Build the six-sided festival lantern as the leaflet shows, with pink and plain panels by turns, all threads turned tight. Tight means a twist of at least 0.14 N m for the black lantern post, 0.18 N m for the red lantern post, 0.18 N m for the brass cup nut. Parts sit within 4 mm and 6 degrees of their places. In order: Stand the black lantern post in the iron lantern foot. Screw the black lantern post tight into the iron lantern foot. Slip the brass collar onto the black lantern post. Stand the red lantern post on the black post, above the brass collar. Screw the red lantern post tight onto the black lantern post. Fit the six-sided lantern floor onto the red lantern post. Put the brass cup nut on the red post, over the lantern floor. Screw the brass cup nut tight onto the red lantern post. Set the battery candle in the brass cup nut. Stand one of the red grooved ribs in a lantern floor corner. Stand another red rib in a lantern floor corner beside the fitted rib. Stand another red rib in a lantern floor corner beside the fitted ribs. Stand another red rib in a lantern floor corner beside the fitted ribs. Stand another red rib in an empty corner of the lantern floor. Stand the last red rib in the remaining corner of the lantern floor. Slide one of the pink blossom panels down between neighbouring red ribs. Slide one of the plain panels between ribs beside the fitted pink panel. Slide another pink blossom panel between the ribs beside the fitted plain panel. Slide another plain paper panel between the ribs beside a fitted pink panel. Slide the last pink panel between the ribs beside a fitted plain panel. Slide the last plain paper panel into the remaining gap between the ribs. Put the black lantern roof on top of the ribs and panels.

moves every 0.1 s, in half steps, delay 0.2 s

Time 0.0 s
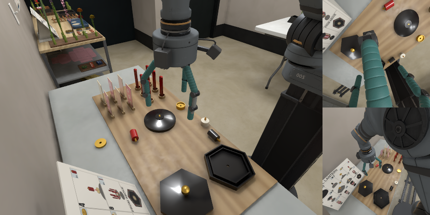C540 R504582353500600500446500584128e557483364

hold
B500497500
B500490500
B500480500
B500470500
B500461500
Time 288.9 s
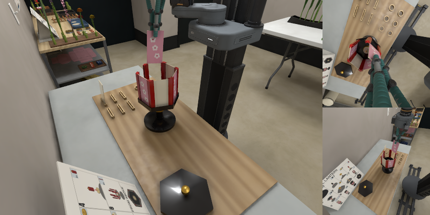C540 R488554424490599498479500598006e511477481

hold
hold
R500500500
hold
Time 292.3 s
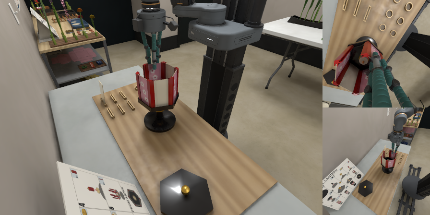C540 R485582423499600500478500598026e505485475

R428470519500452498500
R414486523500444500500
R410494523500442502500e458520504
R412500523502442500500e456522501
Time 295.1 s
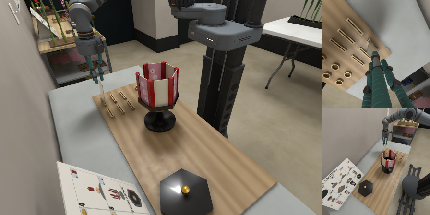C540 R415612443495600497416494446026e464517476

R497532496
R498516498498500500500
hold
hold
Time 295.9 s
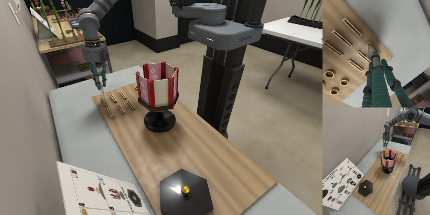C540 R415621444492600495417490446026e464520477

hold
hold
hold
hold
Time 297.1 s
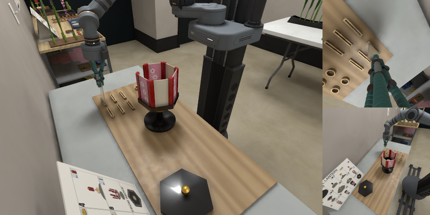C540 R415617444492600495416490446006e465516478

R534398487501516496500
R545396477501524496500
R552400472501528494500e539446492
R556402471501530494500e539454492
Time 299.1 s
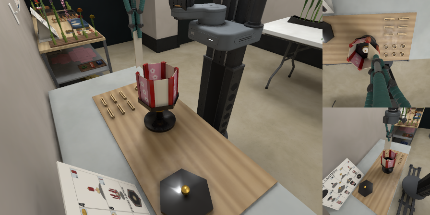C540 R473552413498600494405500530006e501481470

hold
hold
hold
R500502500
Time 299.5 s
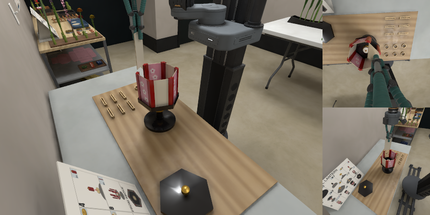C540 R474552413498600494405500530006e501481470

R500504498502500500500
R500506498
R500506498
R500506500
R500504502
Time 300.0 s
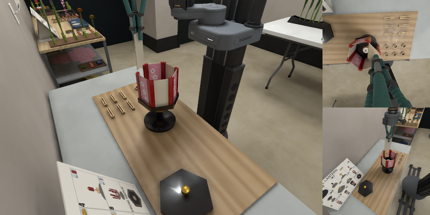C540 R473553413498600495405500530006e501481469

R503502504
R503502504500500502500
hold
R500504500
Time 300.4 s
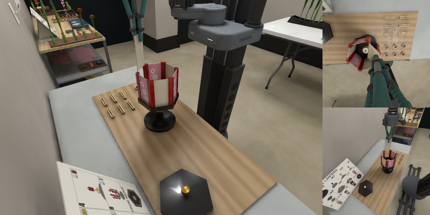C540 R474554413498600495405499530006e502481470

R500506500
R500508500
hold
hold
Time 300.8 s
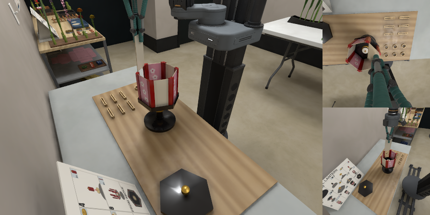C540 R474555413497600495405499530006e502481470

hold
R497506496504500497500
R497516492506500497500
R497534490508500497500
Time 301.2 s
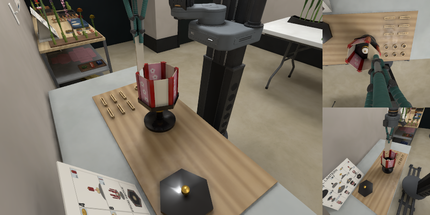C540 R474556413497600495405499530006e501482469

R497548492506500497500
R497564496
R498574500
R500580500
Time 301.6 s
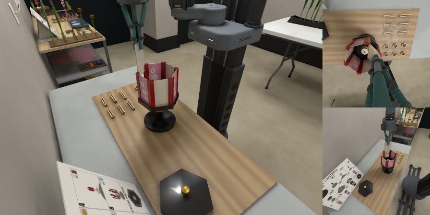C540 R473564412500600500405500530006e499486464

R500576500
R500562500e493526495
R500546500e496522499
R500532500e495518497
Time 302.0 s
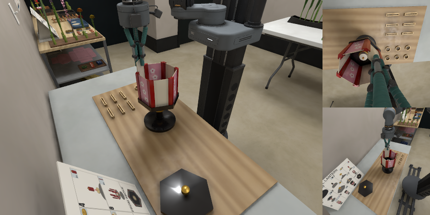C540 R473580412500600500405500530006e497491463

R500524500500500500500
R500512500
hold
hold
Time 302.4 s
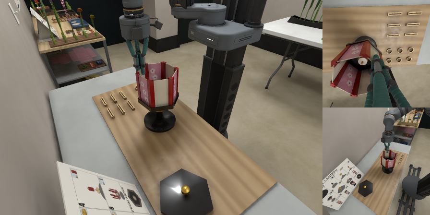C540 R473587412500600500405500530006e497494462

hold
R500502500500500500514
hold
hold
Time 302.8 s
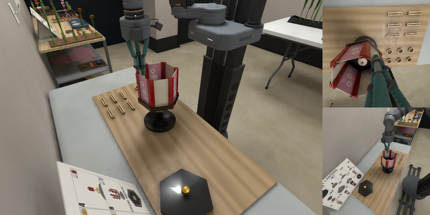C540 R473587412500600500405500530007e497494462

hold
hold
hold
hold
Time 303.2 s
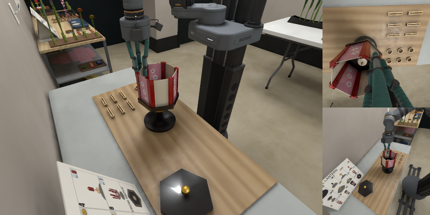C540 R473587412500600500405500530020e497494462

hold
R500486500
R500470500
R500450500
R500436500
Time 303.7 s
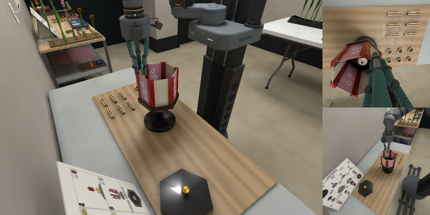C540 R473584412500600500405500530020e497492463

R500442500
R500462500
R500484500
hold
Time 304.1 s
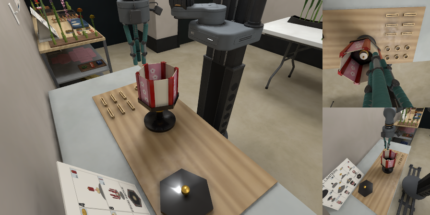C540 R473573412500600499405500530020e498488464

hold
R500500500
B500501500
B500507500
B500517500
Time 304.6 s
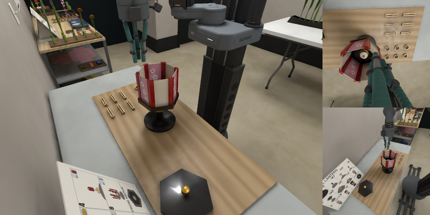C540 R473572412500600500405500530020e498488464

B500529500
B500540500
B500550500
B500557500
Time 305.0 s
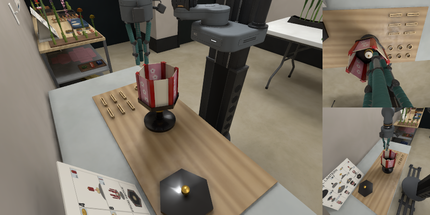C540 R477572405500600499405500530020e502488459

B500562500
B500565500
B501566500
B501564500
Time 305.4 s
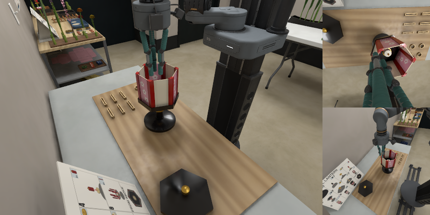C540 R491572384500600500405500530020e515488439

B500560500
B500554500
B500546500
B500536500
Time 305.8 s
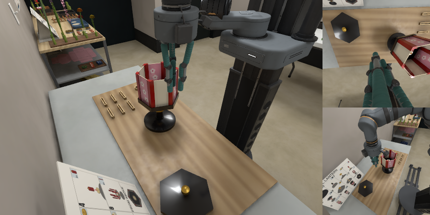C540 R508572358499600500405499530020e533488411

B500524500
B500512501
hold
hold
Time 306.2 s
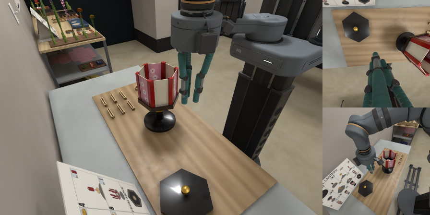C540 R514572348499600500405499530020e539488402

hold
hold
hold
hold
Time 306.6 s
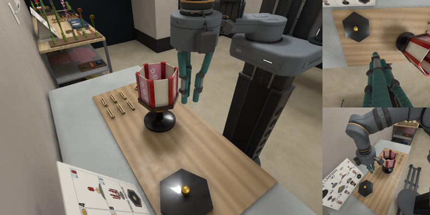C540 R513572349500600500405500530020e539488401

hold
R499510494500502500526
R500524486500506500500
R498548474500512500500
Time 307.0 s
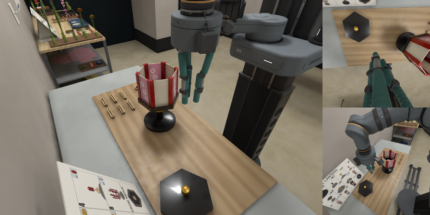C540 R514572349500600500405500530020e539488401

R498568462500516500500
R497590450500522500500
R496602444498526500500
R497608440498526500500
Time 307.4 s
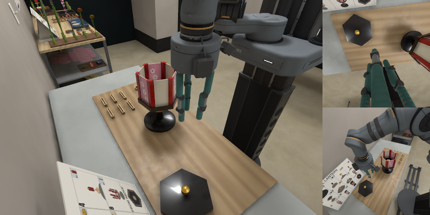C540 R513584342500600500408500539044e537493395

R497610440498526500500
R495610440498528502500e491592439
R495608440496526503500
R496596448496522501500
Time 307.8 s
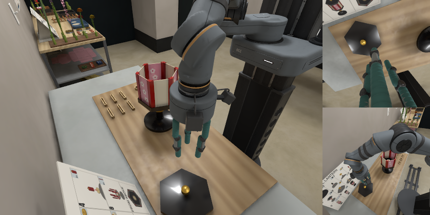C540 R512610328500600502419499559046e534514377

R498580458496520501500
R496556470496512503500
R498536484498506502500
R497516494
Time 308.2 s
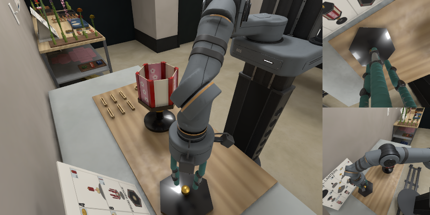C540 R512626320501600501427500569046e533527369

hold
R498498500498500500500
hold
R502502500
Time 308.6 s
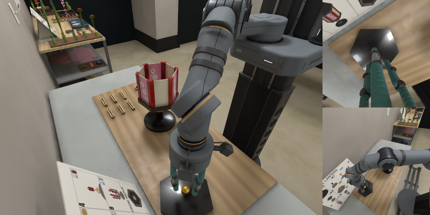C540 R512630319500600500428500570046e533531367

R502508498
R500516498
R498528498
R498538500
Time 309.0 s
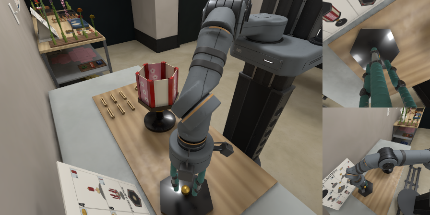C540 R512631318500600500428500570046e533532367

R498534500
R500522500
R500510500
hold
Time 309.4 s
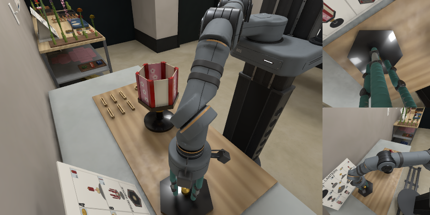C540 R511638318500600500428500570046e533536366

hold
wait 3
R500500502
hold
hold
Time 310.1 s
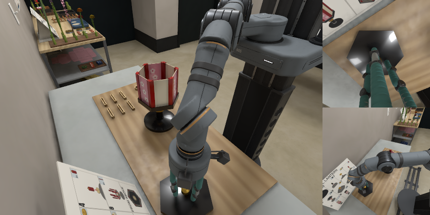C540 R512638319500600500428500570046e533537366

hold
R500500500500502500472
hold
hold
hold
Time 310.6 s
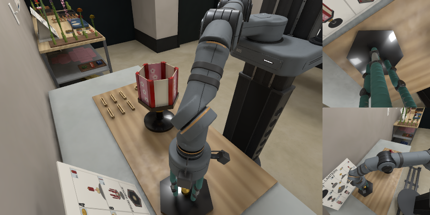C540 R512638319500600500429500570042e533536366

hold
hold
hold
hold
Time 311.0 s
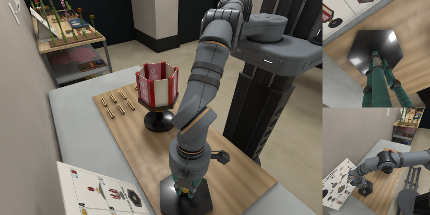C540 R512638319500600500429500570025e533536366

hold
R500500500500500500490
hold
hold
hold
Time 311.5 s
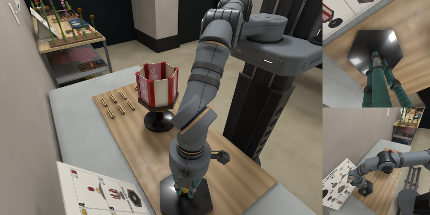C540 R512638319500600500429500570025e533536366

hold
R500488502
R499474504500498500500
R494450513500494500500
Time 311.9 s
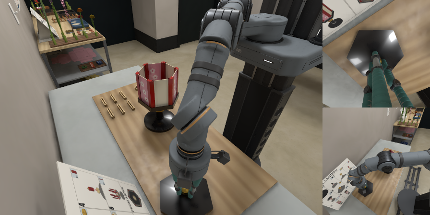C540 R512637319500600500429500570024e533536366

R492428526500492500500
R488410542500488500500
R484400555502484498500e492422558
R481394560502480498500e490424558
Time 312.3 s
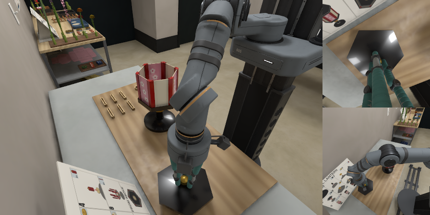C540 R510623324499600499425500566024e532523373

R481392560502480498500e495420561
R481392560502480500500e499424559
R483394559504482499500
R483392559504482499500
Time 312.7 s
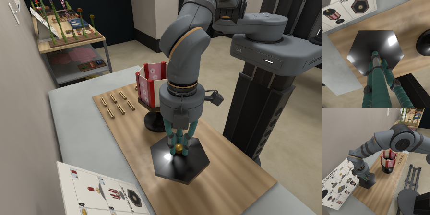C540 R506601337499600498416500554024e531507387

R481394560502480500500
R477398566502480498500
R475404575502480498500
R471422587502480500500
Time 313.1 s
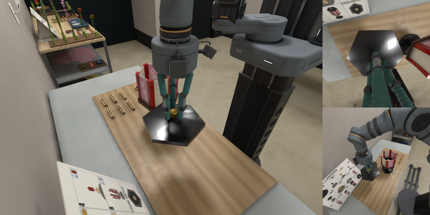C540 R502581348499600499410500543024e532495396

R466444600502478500500
R464468611502478500500
R463488617502480500500
R461500617502482500500
